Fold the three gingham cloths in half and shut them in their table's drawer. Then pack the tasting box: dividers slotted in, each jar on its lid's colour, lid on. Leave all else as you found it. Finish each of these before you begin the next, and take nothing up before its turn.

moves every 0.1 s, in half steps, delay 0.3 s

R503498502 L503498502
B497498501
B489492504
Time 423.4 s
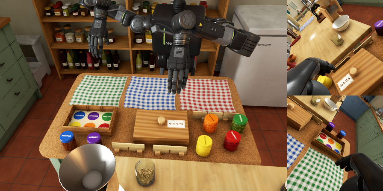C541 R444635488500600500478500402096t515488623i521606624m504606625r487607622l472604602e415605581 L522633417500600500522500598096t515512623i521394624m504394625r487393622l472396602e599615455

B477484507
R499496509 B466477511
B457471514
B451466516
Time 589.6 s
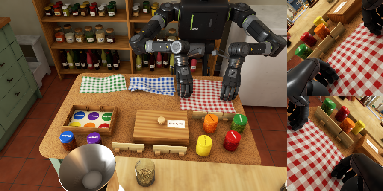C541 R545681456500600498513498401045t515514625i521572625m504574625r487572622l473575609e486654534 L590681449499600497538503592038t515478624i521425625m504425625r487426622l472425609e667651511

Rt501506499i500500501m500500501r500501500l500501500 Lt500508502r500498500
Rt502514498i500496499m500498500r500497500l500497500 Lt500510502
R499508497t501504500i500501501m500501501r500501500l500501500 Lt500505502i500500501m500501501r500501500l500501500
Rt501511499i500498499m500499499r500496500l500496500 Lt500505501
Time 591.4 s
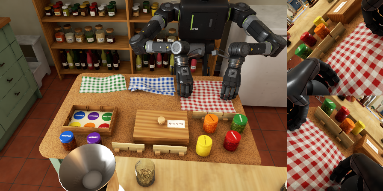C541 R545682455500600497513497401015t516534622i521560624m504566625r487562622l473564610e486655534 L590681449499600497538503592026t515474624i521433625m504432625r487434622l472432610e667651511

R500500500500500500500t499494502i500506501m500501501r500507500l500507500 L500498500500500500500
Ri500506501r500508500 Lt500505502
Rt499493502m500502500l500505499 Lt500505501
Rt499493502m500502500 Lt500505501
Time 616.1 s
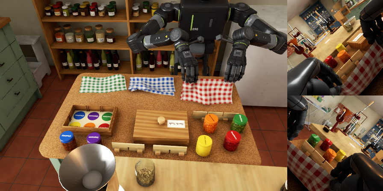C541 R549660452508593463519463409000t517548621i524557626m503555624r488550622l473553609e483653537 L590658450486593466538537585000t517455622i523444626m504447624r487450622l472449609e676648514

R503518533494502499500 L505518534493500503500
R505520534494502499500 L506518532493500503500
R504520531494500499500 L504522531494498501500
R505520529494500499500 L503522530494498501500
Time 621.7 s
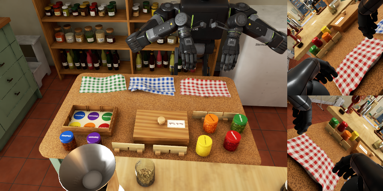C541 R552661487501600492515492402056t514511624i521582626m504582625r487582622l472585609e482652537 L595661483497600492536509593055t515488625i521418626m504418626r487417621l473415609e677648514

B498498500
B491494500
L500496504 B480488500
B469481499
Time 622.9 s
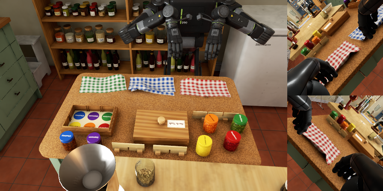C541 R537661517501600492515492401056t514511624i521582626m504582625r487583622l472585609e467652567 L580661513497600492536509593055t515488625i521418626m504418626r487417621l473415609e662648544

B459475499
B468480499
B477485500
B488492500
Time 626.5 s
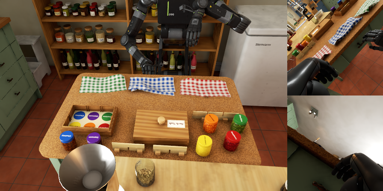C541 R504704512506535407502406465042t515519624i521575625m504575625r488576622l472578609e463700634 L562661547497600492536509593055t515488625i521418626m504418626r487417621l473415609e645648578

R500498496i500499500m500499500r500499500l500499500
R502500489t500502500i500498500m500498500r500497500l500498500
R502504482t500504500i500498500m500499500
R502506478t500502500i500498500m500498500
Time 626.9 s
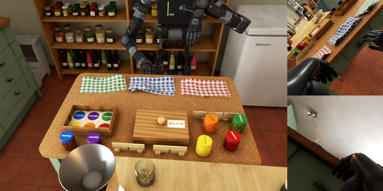C541 R504704512506534406502406467042t515519624i521575625m504575625r488576622l472578609e463700633 L562661547497600492536509593055t515488625i521418626m504418626r487417621l473415609e645648578

R503506473t500504500i500497500m500499500r500498500l500498500
R503506473t500510498i500494499m500497499r500497500l500497500
R503506473t499500500i500499500m500500501r500498500
R504508474502500501500t500505499i500497499m500498500r500498500l500497500
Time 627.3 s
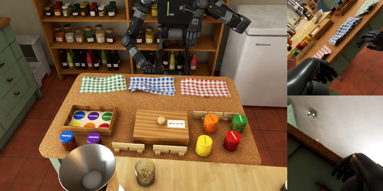C541 R504705508506534406502406467037t515521624i521573625m504573625r488573622l472576609e464700630 L562661547497600492536509593055t515488625i521418626m504418626r487417621l473415609e645648578

R504508474t500497501i500500501
R501508475t500501500i500499500m500499500r500498500l500498500
R501504479t501507499i500496500m500498500
R500504486t500499500i500499500m500500501
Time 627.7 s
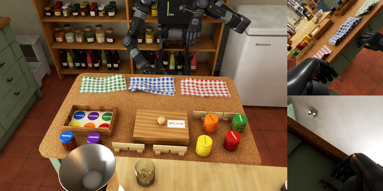C541 R505707502506534406503406466029t515527624i521569625m504572625r488571622l472573609e467698625 L562661547497600492536509593055t515488625i521418626m504418626r487417621l473415609e645648578

R500500493t500506499i500496499m500498499
Rt499496501i500502500m500499500
R501500498501500498500m500499501
R501500498
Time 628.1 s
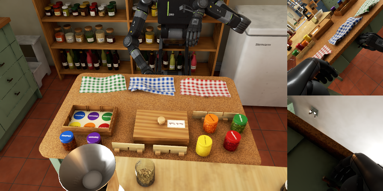C541 R505709499506534406503406466024t515529624i521567625m504569625r488569621l472571609e469697621 L563661547497600492536509593055t515488625i521418626m504418626r487417621l473415609e645648578

Rt500498500
Rt501501500r500499500l501497500
Rt501507499i500498500m500499500
Rt501513497i500494499m500498499l500498500
Rt502518495i500491498m500496499
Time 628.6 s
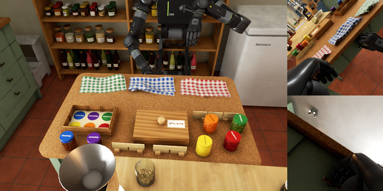C541 R505709499506534406502406466027t515526624i521568625m504567625r488568621l472571609e469697621 L562661547497600492536509593055t515488625i521418626m504418626r487417621l473415609e645648578

Rt502517494i499491497m500496499r500498501l500497500
Rt502518493i499491497m500495499r500496501l500495500
R502492501500500500500t501513495i500495499
Rt502515494i500493498m500497499r500497500l500496500
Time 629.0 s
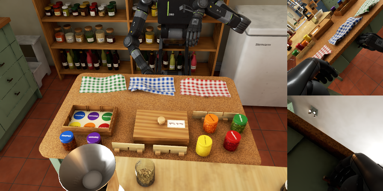C541 R505709498506534406502406466013t516536622i521563624m504564624r488566621l472569609e470697621 L563661547497600492536509593055t515488625i521418626m504418626r487417621l473415609e645648578

R499492502t502513496i500494499m500499500
Rt502509497i500497499r500497500l500498500
Rt501506498i500499500m500501501
Rt502510496i500497499
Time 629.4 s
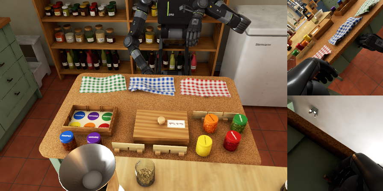C541 R505710498506535406502406465006t515539622i521559623m504559623r488562622l472564609e470697621 L562661547497600492536509593055t515488625i521418626m504418626r487417621l473415609e645648578

Rt501508498i500499500
Rt501509497i500498500r500499500l500499500
Rm500499500
Rt502513496i499497499
Rt501511496
hold
Rt502514495i500496499m500499500
Rt502517493i500494498m500498499
Rt503520492i500493498
Rt503522490i500491497m500497499
Rt503524489i499490496
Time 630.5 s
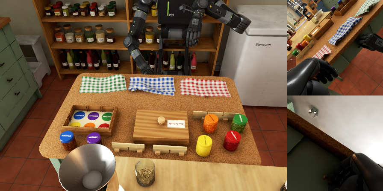C541 R505709498506535406502406465006t515538623i520559624m504559624r488558622l472561609e469697621 L563661547497600492536509593055t515488625i521418626m504418626r487417621l473415609e645648578

Ri499489496
R500492504t503524489i499488495m500497499r500498500l500498500
R500492507i500487496
R501494513t504525489l500498500
R501494517
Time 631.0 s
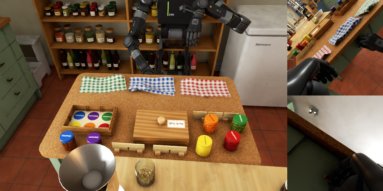C541 R505710498506535406502406465003t515539622i521559624m504555623r488558622l472561609e469697621 L563661547497600492536509593055t515488625i521418626m504418626r487417621l473415609e645648578

R501492524
R503492530i498488495
R504492538
R504492543
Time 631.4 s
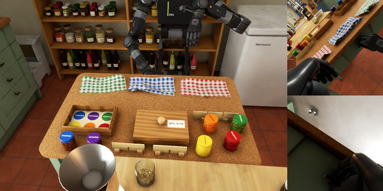C541 R505710500506535406502406465002t514540623i522558625m504555623r488556622l472558609e469697622 L562661547497600492536509593055t515488625i521418626m504418626r487417621l473415609e645648578

R505492545
R504492543
R503492540
R502492539
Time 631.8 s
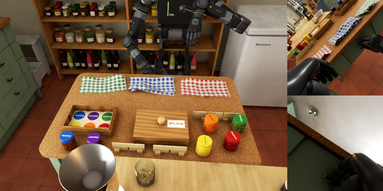C541 R506710505506535406502406465002t514540623i521558624m504555623r488556622l472558609e467699626 L563661547497600492536509593055t515488625i521418626m504418626r487417621l473415609e645648578

R503492540
R503492540
R503492540
R503492540
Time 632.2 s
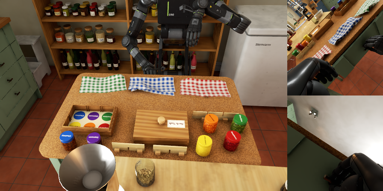C541 R506710512506535406502406465002t514540623i521558624m504555623r488556622l472558609e465701632 L563661547497600492536509593055t515488625i521418626m504418626r487417621l473415609e645648578

R503492540
R503492540
R503492540
R503492540
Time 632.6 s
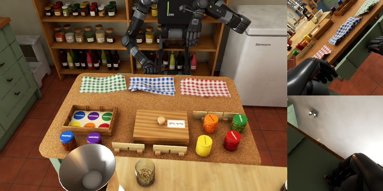C541 R507710517506535406502406465002t514540623i521558624m504555623r488556622l472558609e463702637 L562661547497600492536509593055t515488625i521418626m504418626r487417621l473415609e645648578

R503492540
R503492540
R503492540
R503492540
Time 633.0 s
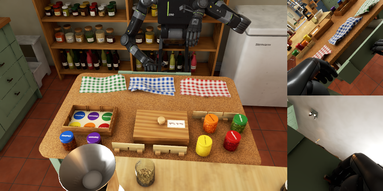C541 R508710525506535406502406465002t514540623i521558624m504555623r488556622l472558609e461703642 L562661547497600492536509593055t515488625i521418626m504418626r487417621l473415609e645648578

R503492540
R503492540
R503492540
R503492540
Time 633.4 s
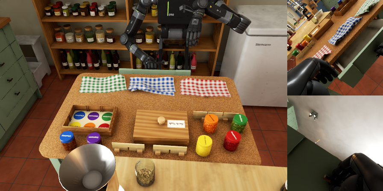C541 R508710531506535406502406465002t514540623i521558624m504555623r488556622l472558609e460704647 L562661547497600492536509593055t515488625i521418626m504418626r487417621l473415609e645648578

R504492538
R505492541
R503492540
R503492540
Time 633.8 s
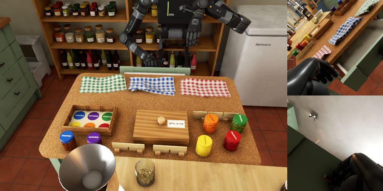C541 R509710537506535406502406465002t514540623i521558624m504555623r488556622l472558609e458704652 L562661547497600492536509593055t515488625i521418626m504418626r487417621l473415609e645648578

R504492535
R504492531
R504492524
R502494520
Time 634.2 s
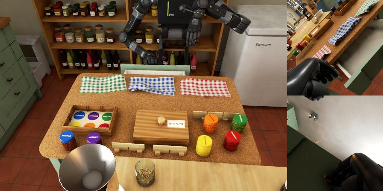C541 R510710544506535406502406465002t514539623i521558624m504555623r488556622l472558609e457704657 L562661547497600492536509593055t515488625i521418626m504418626r487417621l473415609e645648578

hold
R502492508
hold
hold
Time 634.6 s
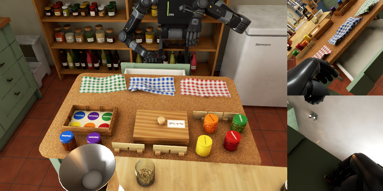C541 R510710547506535406502406465002t514540623i521558624m504555623r488556622l472558609e456703660 L562661547497600492536509593055t515488625i521418626m504418626r487417621l473415609e645648578

R501492506
R501492510
R502492515
R503492518
R503492518
R503492518
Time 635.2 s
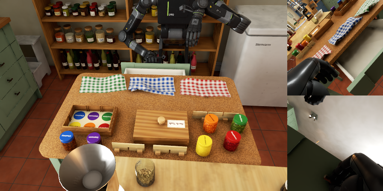C541 R510710548506535406502406465002t514539623i521558624m504555623r488556622l472558609e456703660 L562661547497600492536509593055t515488625i521418626m504418626r487417621l473415609e645648578

R503492518
R503492518
R503492518
R502492520
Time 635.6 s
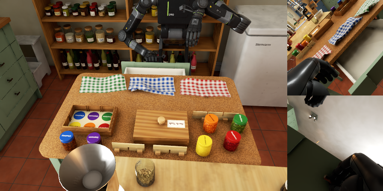C541 R510710550506535406502406465002t514539623i521558624m504555623r488556622l472558609e455703662 L562661547497600492536509593055t515488625i521418626m504418626r487417621l473415609e645648578

R503492521
R503492518
R503492518
R503492518
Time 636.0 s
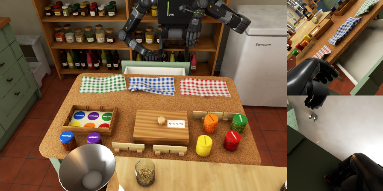C541 R511710553506535406502406465002t514539623i521558624m504554623r488556622l472558609e455703664 L562661547497600492536509593055t515488625i521418626m504418626r487417621l473415609e645648578

R503492518
R503492518
R503492518
R503492521
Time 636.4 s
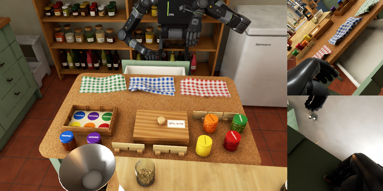C541 R511710555506535406502406465002t514539623i521558624m504554623r488556622l472558609e454702666 L562661547497600492536509593055t515488625i521418626m504418626r487417621l473415609e645648578

R503492521
R504492519
R503492518
R503492518
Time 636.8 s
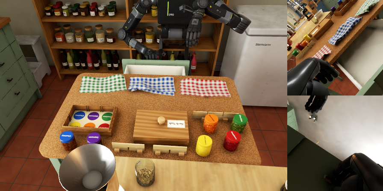C541 R511710558506535406502406465002t514539623i521558624m504554623r488556622l472558609e454702667 L562661547497600492536509593055t515488625i521418626m504418626r487417621l473415609e645648578

R503492518
R503492518
R503492518
R504492519
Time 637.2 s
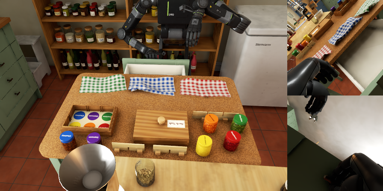C541 R512710560506535406502406465002t514539623i521558624m504554623r488556622l472558609e453702669 L562661547497600492536509593055t515488625i521418626m504418626r487417621l473415609e645648578

R504492519
R504492519
R504492519
R504492519
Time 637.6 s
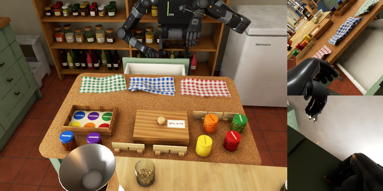C541 R512710563506535406502406465002t514539623i521558624m504554623r488556622l472558609e453701671 L562661547497600492536509593055t515488625i521418626m504418626r487417621l473415609e645648578

R503492518t505525488
R503492518
R504492519
R504492519
